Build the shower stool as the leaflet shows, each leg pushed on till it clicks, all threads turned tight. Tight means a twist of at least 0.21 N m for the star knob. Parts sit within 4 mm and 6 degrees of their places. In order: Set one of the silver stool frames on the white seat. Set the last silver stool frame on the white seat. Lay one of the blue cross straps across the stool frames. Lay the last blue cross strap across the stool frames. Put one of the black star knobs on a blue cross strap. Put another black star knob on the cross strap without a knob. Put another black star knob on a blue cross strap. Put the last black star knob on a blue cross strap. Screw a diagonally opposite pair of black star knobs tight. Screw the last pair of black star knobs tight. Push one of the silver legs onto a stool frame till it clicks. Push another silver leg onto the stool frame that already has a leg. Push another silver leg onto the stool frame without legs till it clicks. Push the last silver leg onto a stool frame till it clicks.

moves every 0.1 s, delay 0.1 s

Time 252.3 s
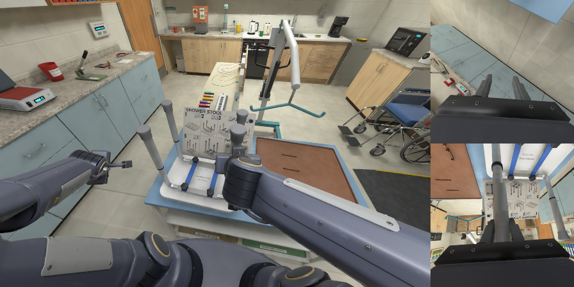C546 R514595329506562578400501508030e563534231 L389625338458577549502554416045e437535250

R498500497
R499504496
R499508497
R499508498
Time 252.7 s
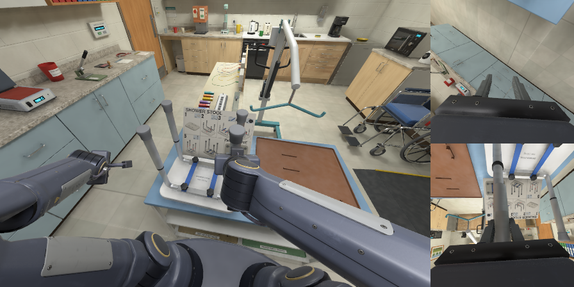C546 R514597328507561579400502508031e562534231 L388625338458577549502554416045e437535250

hold
hold
hold
R499509499
R499517499
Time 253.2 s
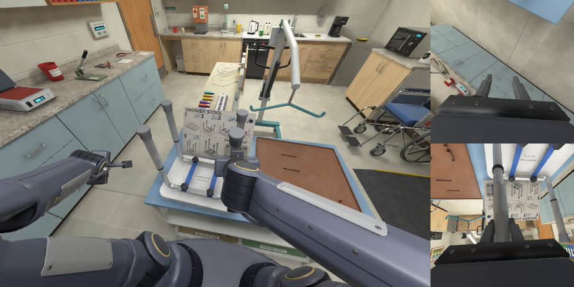C546 R514598328507562578400501508031e562534231 L389625338458577549502554416045e437535250

R499522499
R498522499
R498520499
R499518498
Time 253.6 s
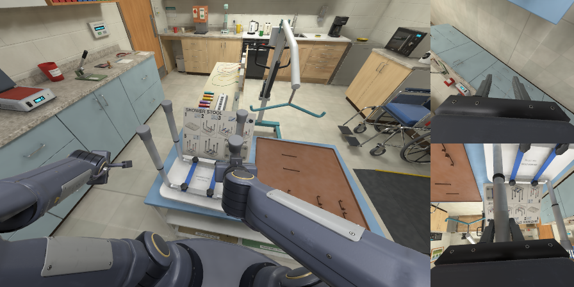C546 R514606328507561579400501508031e554534229 L389625338458577549502554416045e437535250

R499515498
R499512499
R499516499e485501501
R499520499
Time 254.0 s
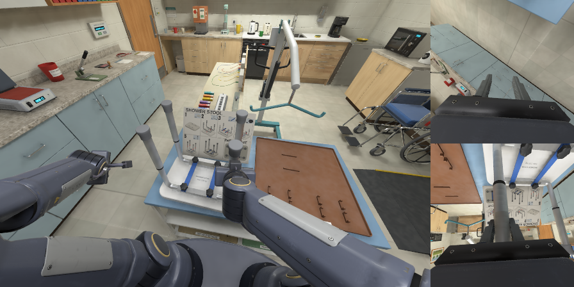C546 R514610329506561579400500508031e548534229 L388625338458577549502555416045e437535251

R499519499
hold
hold
hold
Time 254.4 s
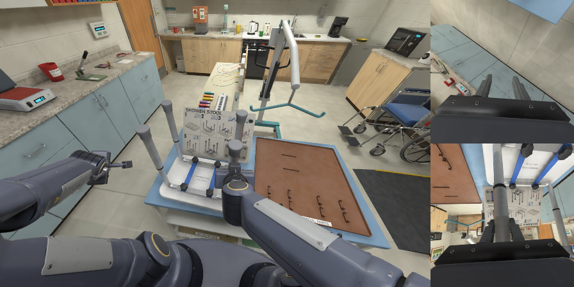C546 R514612329506560580400500508031e547534229 L388625338458577549502554416045e437535251

R499516500
R499518500
R499517499
hold
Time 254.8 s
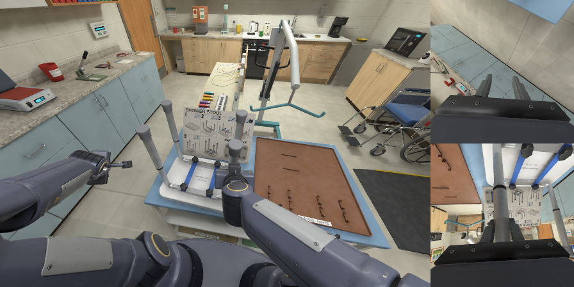C546 R514613329506560580400500508031e545534228 L388625338458577549502555416045e437535251

hold
hold
R499509500
R499505500
R499501500
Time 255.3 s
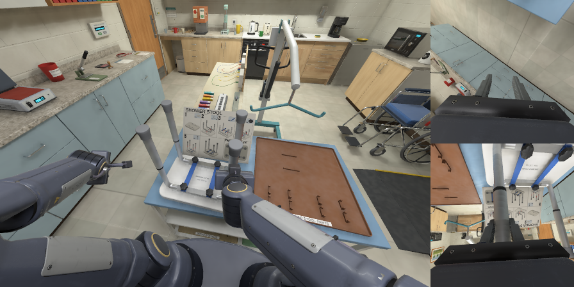C546 R514614328506560580400500508031e545534228 L388625338458577549502554416045e437535250

R499498500
hold
hold
hold
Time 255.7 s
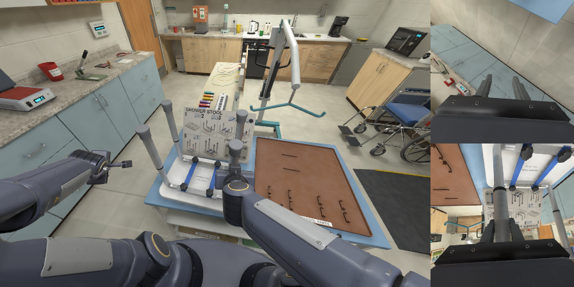C546 R514614328506561579400500508031e547534228 L389625338458577549502554416045e437535250

hold
R499499500
R499500500499500500519
hold
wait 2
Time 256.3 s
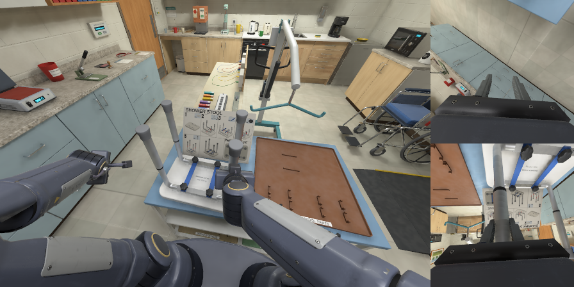C546 R514614328506561579400500508031e546534228 L389625338458577549502554416045e437535250

hold
hold
R501499497
R501492488
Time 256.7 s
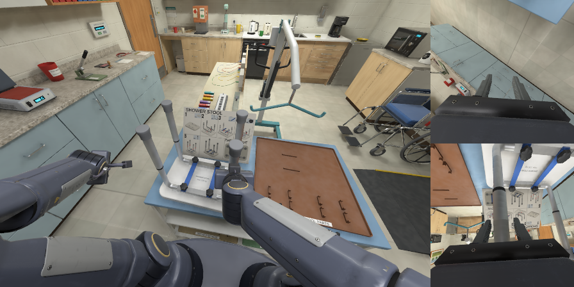C546 R513614328506562578400500508050e547534229 L389625338458577549502554416045e437535250

R500483478
R500479468497500501500
R503481462494501503500
R514494459493501503500
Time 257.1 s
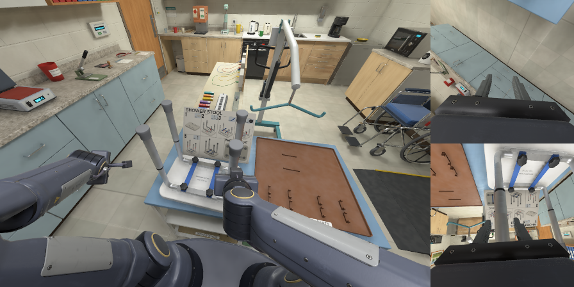C546 R513607318505564577400499508050e561535228 L389625338458577549502554416045e437535250

R524507460494501502500e573522550
R530510469500500500500e558526548
R530506478506500497500e542524539
R523502487507500496500e525518528
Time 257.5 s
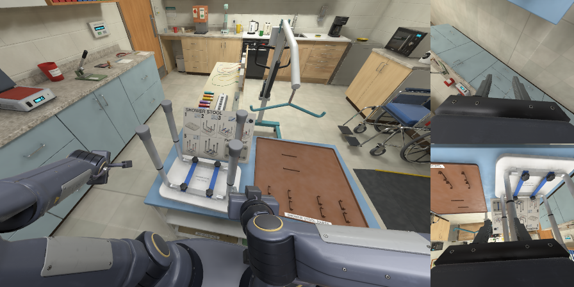C546 R522609303504567574400497508050e591543246 L388625338458577549502554416045e437535250

R515500492505500497500e514512520
R507500496503501499500e506505509
R503500498e501500502
hold
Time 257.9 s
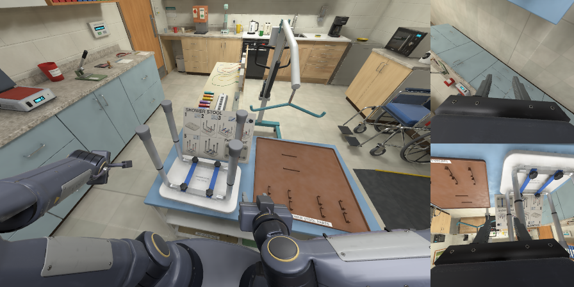C546 R528609300506562578400500508050e598549255 L389625338458577549502554416045e437535250

hold
hold
hold
hold
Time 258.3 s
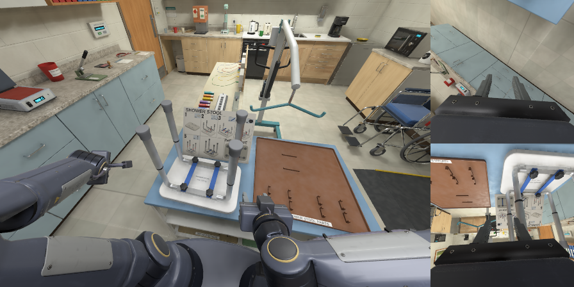C546 R528609300506562578400500508050e598549255 L389625338458577549502554416045e437535250

hold
hold
hold
hold
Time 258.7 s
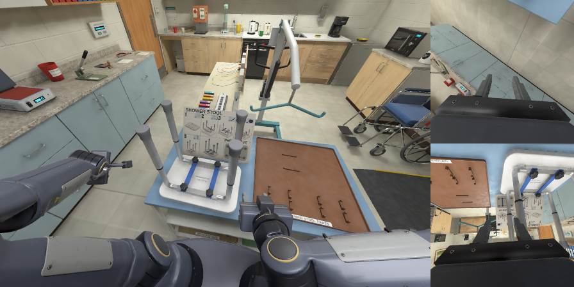C546 R528609300506562578400500508050e598549255 L389625338458577549502554416045e437535250

done
